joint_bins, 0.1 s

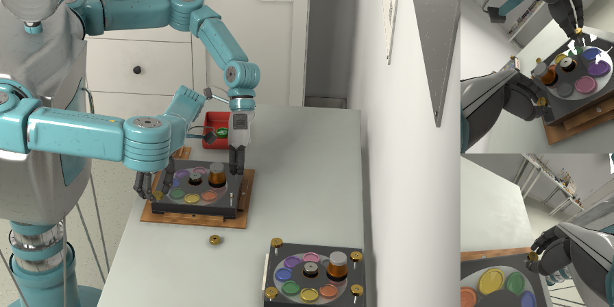R joints 96 9 -104 96 111 -104 -136, 350 -74 60, 0 0 -100, -71 -71 0, 24, tips 15 29 124, 24 67 125, 6 68 125. L joints 96 30 -103 86 110 -43 -37, 521 52 59, 0 1 -100, -13 99 1, 15, tips 15 -32 124, 24 -63 125, 6 -61 124. Torso joints 268. Base. Camera 690 -1465 1150, -10 82 -57, 99 12 -1

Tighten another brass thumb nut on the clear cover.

128 128 128 129 128 128 129 51 128 126 128 128 128 128 128 128 128 127 128 129 127 129 127 123 2 128 128 128 128 128 128 128 128 128 128 128 128 128
